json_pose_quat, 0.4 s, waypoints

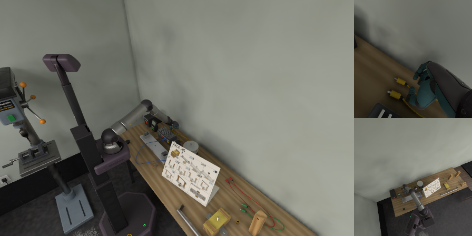R 726 184 38, 0 17 -98, 100 8 2, 10, tips 17 29 106, 18 65 108, 7 43 74, -10 40 66, -21 39 60. Base. Camera -150 -1053 1229, 49 66 -57, 79 -62 -3
{"arm": {"position": [0.726, 0.184, 0.038], "rotation": [0.058, -0.675, -0.733, -0.065], "gripper": 0.010, "thumb": [0.017, 0.029, 0.106], "index": [0.018, 0.065, 0.108], "middle": [0.007, 0.043, 0.074], "ring": [-0.010, 0.040, 0.066], "little": [-0.021, 0.039, 0.060]}, "base": [0.000, 0.000, 0.000]}

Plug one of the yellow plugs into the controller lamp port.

{"arm": {"position": [0.726, 0.186, 0.028], "rotation": [0.065, -0.663, -0.744, -0.060], "gripper": 0.011, "index": [0.017, 0.065, 0.108], "ring": [-0.010, 0.041, 0.065], "little": [-0.021, 0.039, 0.059]}}
